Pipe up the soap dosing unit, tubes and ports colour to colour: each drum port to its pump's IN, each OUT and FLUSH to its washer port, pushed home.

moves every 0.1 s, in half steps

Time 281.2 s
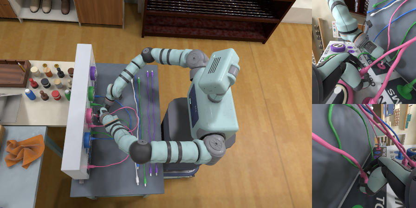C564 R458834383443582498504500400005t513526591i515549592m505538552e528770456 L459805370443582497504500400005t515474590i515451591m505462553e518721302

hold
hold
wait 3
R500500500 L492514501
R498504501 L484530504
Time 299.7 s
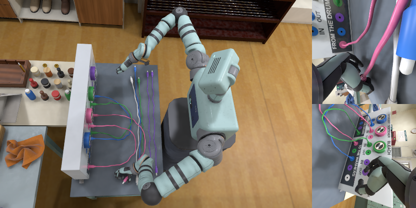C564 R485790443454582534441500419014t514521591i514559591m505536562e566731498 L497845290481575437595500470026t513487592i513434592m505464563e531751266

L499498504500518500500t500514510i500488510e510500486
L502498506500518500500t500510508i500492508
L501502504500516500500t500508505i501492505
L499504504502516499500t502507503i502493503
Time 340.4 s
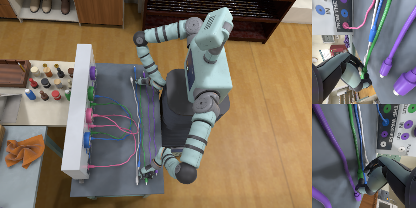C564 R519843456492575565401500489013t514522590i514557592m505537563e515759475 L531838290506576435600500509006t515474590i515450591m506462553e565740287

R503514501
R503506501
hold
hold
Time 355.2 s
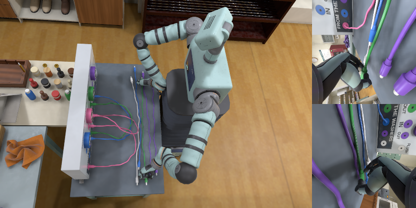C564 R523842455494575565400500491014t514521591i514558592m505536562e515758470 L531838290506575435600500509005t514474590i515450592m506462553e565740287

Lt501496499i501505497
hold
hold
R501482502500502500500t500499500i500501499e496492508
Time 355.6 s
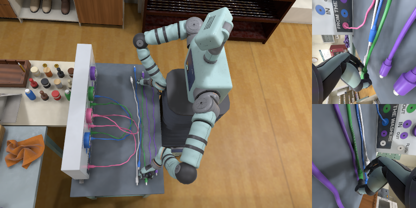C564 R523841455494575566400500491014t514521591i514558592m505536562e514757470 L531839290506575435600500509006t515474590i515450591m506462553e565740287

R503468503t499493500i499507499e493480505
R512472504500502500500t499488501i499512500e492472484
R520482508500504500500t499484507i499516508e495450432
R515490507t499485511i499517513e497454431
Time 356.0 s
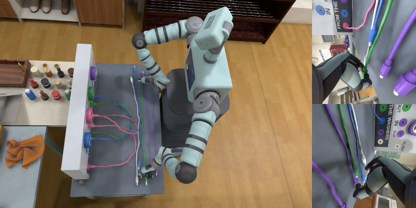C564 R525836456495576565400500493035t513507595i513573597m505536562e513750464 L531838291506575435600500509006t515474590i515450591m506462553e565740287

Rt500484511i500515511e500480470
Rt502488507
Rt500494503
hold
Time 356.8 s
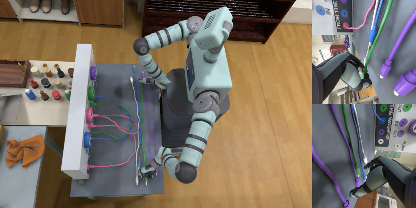C564 R527838455495576565400500493045t513499604i513576602m505536562e515744449 L531838291506575435600500509006t515474590i515450591m506462553e565740287

R508520497t500511487i500490487e536486417
R499526504t500511488i501491492e507520495
R501520510t500511493i501490497e500520506
R506510511t500510497i501490499e507506489
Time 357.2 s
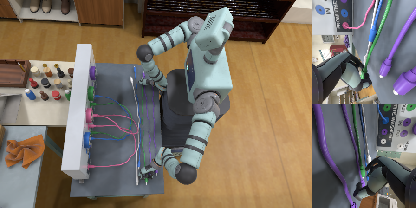C564 R528842456495575566400500493025t513513591i513564592m505536562e520744439 L531839291506575435600500509006t515474590i515450591m506462553e565740287

R509506507t500505499i500501500e512504481
R508504506t500503500i499504500e510502486
R506504504
R501502504
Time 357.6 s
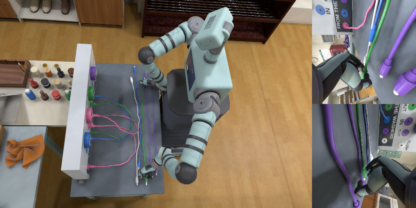C564 R529844457495575566400500493021t513518591i513566592m505536562e522745437 L531839290506576435600500509006t515474590i515450591m506462553e565740287

R498502505t501502500e491506516
R495500504t500500499i500498499e487506524
R494498500t501503499i501494499m500500499e488504521
R493498498t500501500i500497500m500500501e490504520
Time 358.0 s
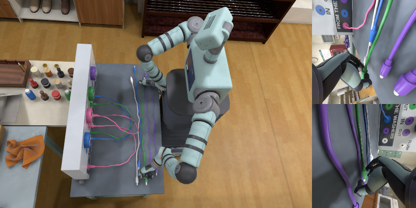C564 R527844457496575566400500493018t514519590i514563591m505537562e520746440 L531838291506575435600500509006t515474590i515450591m506462553e565740287

R493500498t500502500i500495500e490506520
R493502498t500499500i500499500m500500501e490506520
R493502498t500503499i501494499m500500498e492508520
R493502498t500499500i500498500m500500499e493508522
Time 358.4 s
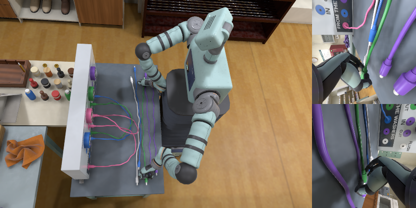C564 R525845456496575566400500493014t514521590i514558591m505537562e518748445 L531838290506575435600500509006t515474590i515450591m506462553e565740287

R496500499t500501500i500498500e494508519
R496498501t501506498i501494498m500500498e493506517
Rt500501500i500498500m500500501
Rt500499501i499502501
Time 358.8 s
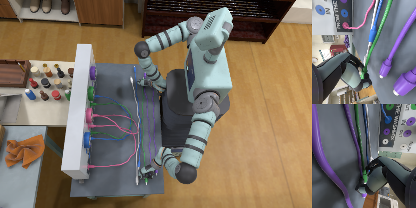C564 R524845456495575566400500493011t514523590i515555590m505536561e517749448 L531838290506575435600500509006t515474590i515450591m506462553e565740287

hold
hold
hold
R501500504t500502500i500498500e499506509
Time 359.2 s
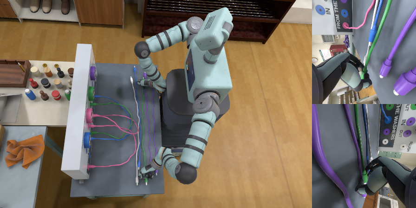C564 R524845456495575566400500493014t514521591i514558592m505536562e517749448 L531838290506576435600500509006t515474590i515450591m506462553e565740287

R501502504t501505500i501495500e497510516
Re498508511
Ri501495500
Ri500500501
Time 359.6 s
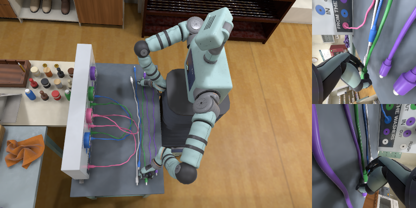C564 R524845456495575566400500493009t514524591i514556592m505536562e516750450 L531839290506575435600500509006t515474590i515450591m506462553e565740287

Ri500501500
Rt501503500
hold
Rt501503500 L501496502
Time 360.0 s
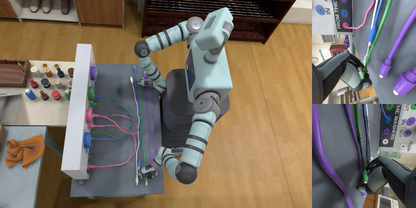C564 R525845456495575565400500493009t514526591i514557591m505536562e516750450 L531838290506576435600500509006t515474590i515450591m506462553e565740287

hold
R501494502e498500507
R501484502e494494513
R502470499e490486519
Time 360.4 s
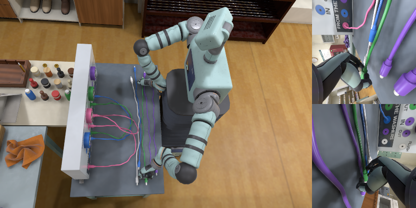C564 R524843456496575565400500493008t514527591i514558592m505536562e516749452 L531839290506575435600500509006t515474590i515450591m506462553e565740287

R503462497t500499499i500498499e488482521
R502472499t501504497i501493497m500500498e493486515
Rt501508495i502489495m500500497
Rt501510495i502489496
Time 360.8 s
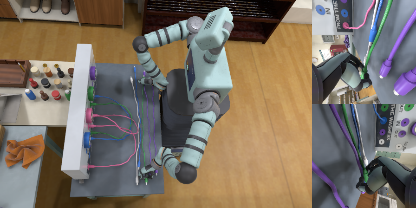C564 R525839455496575566400500493005t515527590i515553590m505536560e514747455 L531838290506575435600500509006t515474590i515450591m506462553e565740287

Rm500500497
Rt501510495m500500497
Rt501510495i501493497
Rt500509496i501494498m500500498
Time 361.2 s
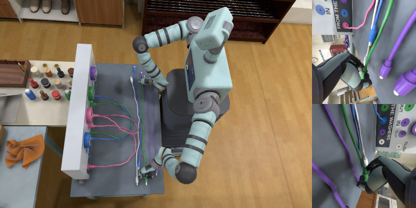C564 R525839455496575566400500493000t516530589i515550589m505537556e514747455 L531838290506575435600500509006t515474590i515450591m506462553e565740287

R501510502t500506497i501495498m500500499e500516511
R501526502t499499500i500501501m500499503e502540529
R503528501t499492501i499507502m500500504e504542530
R503520503t499490502i499508502m500500504e504530522
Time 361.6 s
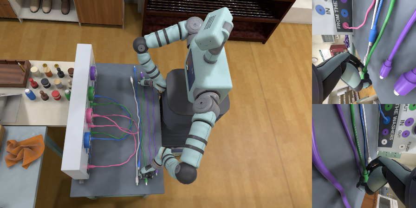C564 R525844455496575566400500494006t515526590i515554591m505536558e515753459 L531838290506575435600500509006t515474590i515450591m506462553e565740287

R503510501t499491501i499508501m500500503e503518514
Rt499496500i499503500m500500504
R501498502m500500503
Rm500500503
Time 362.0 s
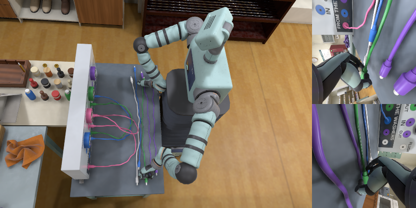C564 R525845455495575566400500493015t514520590i514559591m505536561e515755461 L531838290506576435600500509006t515474590i515450591m506462553e565740287

R501490504m500501503e497498510
R501478504e495496521
R501480504e496498518
Rm500500499
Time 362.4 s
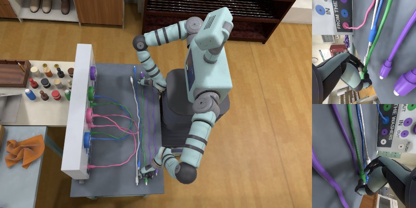C564 R524842455496575565400500493015t514520590i514558591m505537564e514754464 L531838291506575435600500509006t515474590i515450591m506462553e565740287

R503496501
hold
Rt500501500i500499500
R501502504t501505500i501495500
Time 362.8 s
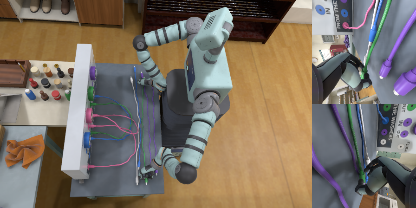C564 R525842455495575566400500493014t514521590i514558591m505537563e514754464 L531838290506576435600500509006t515474590i515450591m506462553e565740287

R502508506e504518516
R502508506i501495500e504518518
Ri500495500
Rt500501500i500495500
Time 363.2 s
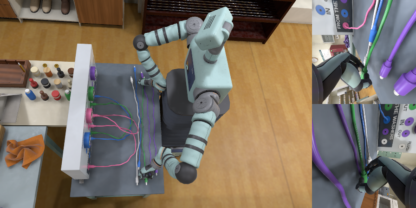C564 R525843456495575566400500493007t515525590i515552591m505537562e515757466 L531838291506575435600500509006t515474590i515450591m506462553e565740287

Rt500502500i500495500
Rt500501499i501498499
Rt500506497i501495496m500500497
Rt501510495i502491494
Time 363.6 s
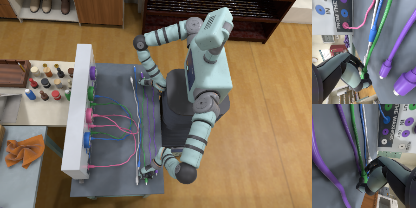C564 R525843456495575566400500493005t515526590i515550591m505537562e515757466 L531839290506576435600500509006t515474590i515450591m506462553e565740287

hold
R502492499t502511496i502490496m500500497
R502484499e497498510
R502472499i501490495m500500497e495488510
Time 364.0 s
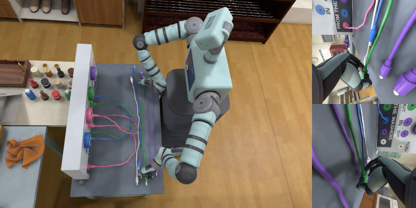C564 R525842455495575566400500493003t515527590i517549591m505537558e514756467 L531838290506575435600500509006t515474590i515450591m506462553e565740287

R502462499m500500497e491472499
R501468497e492474494
R502486499
Rm500500498
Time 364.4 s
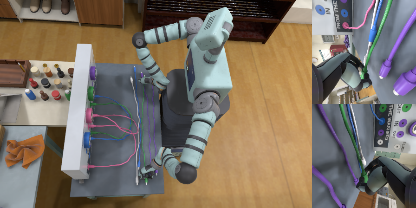C564 R525836455495575566400500493003t515527590i515549591m505537555e513752467 L531838290506576435600500509006t515474590i515450591m506462553e565740287

hold
hold
R492480501500492500500m500501499 L487466505501510502500
R480456497499480498500 L467426508503522501500e520436491
R473442495497472499500 L456406507502528499500t500495498i501504498e534418488
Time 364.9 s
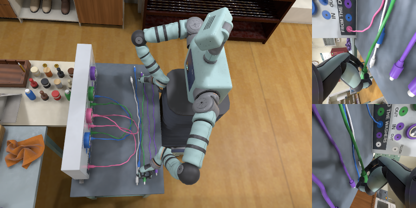C564 R522832454491575565401501486004t515527590i515549591m505538553e512748469 L527831291500576435600500501006t515474590i515450591m506462553e568733286

R469440496497472499500 L455402510502528499500t500493497i501505497e548424491
R468440494499472498500 L453406523503530501500t500492497i501506497e544438497
R470442494499470498500 L451418541504534501500t501491496i502508496
R469442490498470501500 L452436562504532501500t501491496i502509496
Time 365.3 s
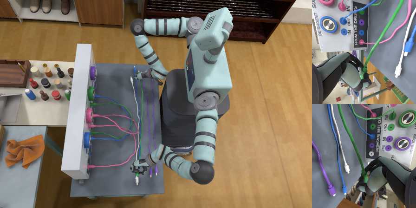C564 R514819452478577561407502464004t515527590i515549591m505538553e509736478 L516811296486578439597500477005t514473590i516450591m506462553e577719285

R466446487498472501500 L457456581503530501500t501490495i501510495
R466454482497472499500 L458470591503530501500t501491496i500509495
R464458477497472499500 L460474597504530501500t501493497i501507496
R464462470499472498500 L463476598504530501500t501495498i501506497m500500499e448502514
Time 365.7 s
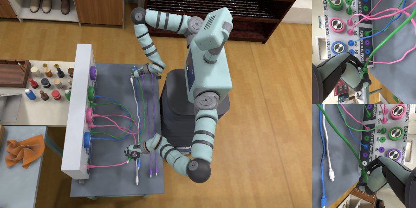C564 R506809448466578553417502445004t515527590i515549591m505538553e510725485 L506804316472579445590501456004t514473589i515451591m506462553e571718286

R463466467499470498500 L462478596503530501500t501496499i501504498e439498520
R461470461497470499500 L463478598503530501500t501496499e435500526
R462474459497472499500 L461478599504528501500e437500527
R462474459497472499500e507466502 L460476597504528501500e439496531
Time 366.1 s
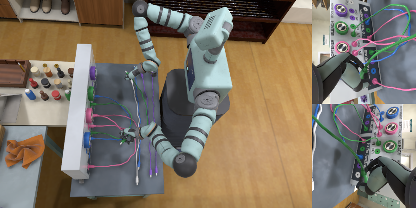C564 R498803440458578546429502430004t515527590i515549591m505538553e511717487 L498800335462580453579502439005t514474590i515450591m506462552e557718291

R460474459497470499500e508466504 L463478598504530501500e437496538
R460472459497470499500e508470504 L463476598503530501500
R461474457497472499500e505478502 L463476598503530501500t501494498i501506497
R462478459497472497500e505480502 L462484596504530501500t501496499i501504498
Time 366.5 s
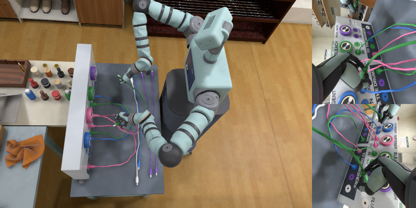C564 R488798430450579535446503416004t515527590i515549591m505538553e513710487 L488796357452581465564504423005t514474590i515450591m506462552e544716300

R460480459497470497500e504484494 L459492593504530501500t501495498i501505497
R460488459497470499500e501494491 L458518585504532501500t501494497i501506497
R460492459497472499500 L458544572504534501500t502492496i501507496
R462504459497472497500 L460570559504532501500t502491496i501508496
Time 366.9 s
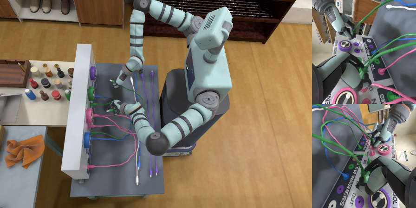C564 R477795419444580520469502405004t515527590i515549591m505538553e513707485 L477800379445581481540506409005t514474590i516451591m506462552e532720311

R460510459497472499500 L461582546504530501500t502490496i502509495
R461518461497472499500 L466590540504530501500i502510495
R462524460497470497500 L465590538504528501500
R459526464497470499500 L463588539503528501500t501489495i500511494
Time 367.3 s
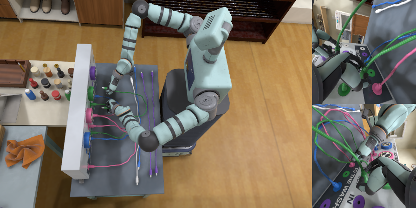C564 R468799409443582506491501400004t515527590i515549591m505538553e511713481 L468819390443582497519509402004t514473590i518451591m506462552e526739319

R456524467497472499500 L463584539503528501500
R460520476497482499500 L463562534503518501500
R464512488 L464532530
R477502495 L477512519
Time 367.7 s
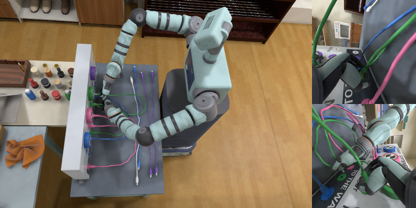C564 R458804403443582498505501400004t515527590i515549591m505538553e510720475 L459833398443582506505511401004t514473590i515451591m506462552e524754330

R494498500 L492502507
hold
hold
hold
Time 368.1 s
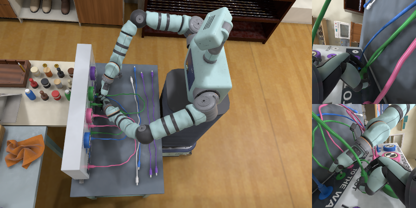C564 R457804403443582498505500400004t515527590i515549591m505538553e510720474 L458833399442581506505511401004t514473590i515451591m506462552e524755331

hold
hold
R496502499 L492508503500502500500
R489506498 L486514503
R487504498 L487510505
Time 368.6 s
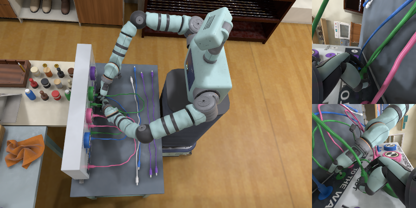C564 R455805402443582498504500400004t515527590i515549591m505538553e509722473 L456835399442582507504511401004t514473590i515451591m506462552e524758333

R489498500 L488504502
R490496501 L490500501
R492496501 L492498501
R494496502 L494498500
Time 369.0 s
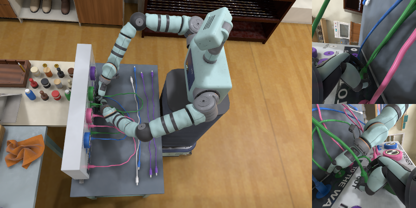C564 R453806402443582498505500400004t515527590i515549591m505538553e509723472 L454836399443582507504511401004t514473589i515451591m506462552e524759335

hold
hold
hold
hold
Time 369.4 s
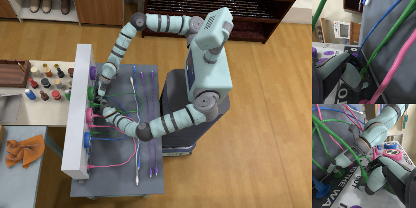C564 R453805402443582498505500400004t515527590i515549591m505538553e509723472 L454836399442581507504511401004t514473589i515451591m506462552e524759336

hold
L496492501
R494496502 L495486504
R492494503 L494488502
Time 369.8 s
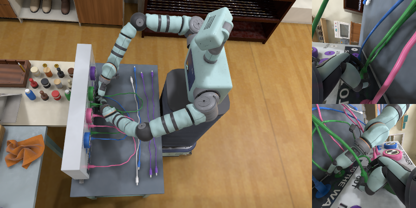C564 R453805402443582498505500400004t515527590i515549591m505538553e509723471 L454835399442581507504511401004t514473589i515451591m506462552e523758336

R491494503 L492492501
R490498501 L489496500
R490500501 L489500498
R489500504 L489500498
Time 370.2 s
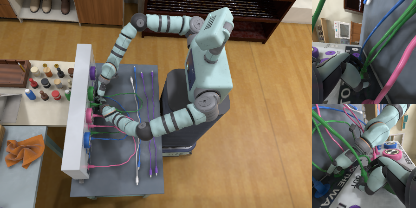C564 R452805402443582497505500400004t516527590i516549591m505538553e510723471 L453834400442581507504511401004t515473589i516451591m506462552e523758336

R487500505 L490498501
R491498503 L492496501
hold
hold
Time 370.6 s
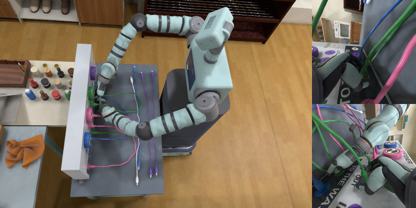C564 R452805402443582498505500400004t516527589i516549591m505538553e509723471 L452834400442581507504511401004t515473589i516451591m506462552e523759336

hold
R499496503t500509496 L497496499t501489496
R503496503t500504498i501496498 L502496499t500491497i501508496m500500502
R505498502t501500500i500499500 L504496501t500497499i500501498m500501505
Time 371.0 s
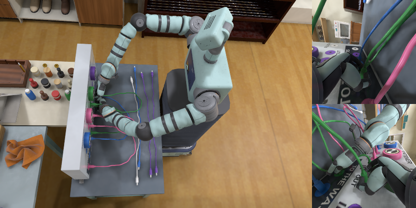C564 R452805402442582498505500400004t515527589i516549591m505538553e509723471 L453834399442581506505511401004t515473589i515451591m506462552e523758336

R507496502t501499500i500501500 L506496500t499503501i499494500m500500507
R514494503t500498500i499502500 L513496500t500505501i499493500m500501508
R522494503t500498500 L516494498t500505501i499493501m500500506
R522494503t500496501i500503500 L518494498i499495501m500500504
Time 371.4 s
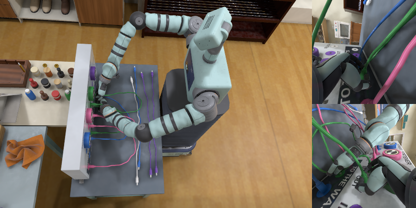C564 R454805402443582498504500400008t516524590i515552591m505538553e509722473 L454834399442581506505511401011t514477590i514444591m506463561e524757334

R518494504t500497500i500503500 L515494499t500501500i500496501
Rt499499500i499504500m500499504 L508496499i500498500m499500501
Rm500500505
R503498501m500500505
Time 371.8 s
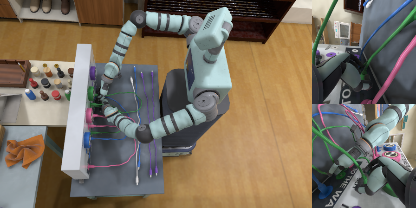C564 R456805403443582498504500400012t515522590i515555591m505537555e510721474 L456834399442581506505511401014t514478591i514441592m505463563e524756332

Ri500501500m500500505 Li500501500
Ri500499500m500499505 Li499500500
Rt500505500i501495500 Lt500495500i500505500
R500498500 L503494503
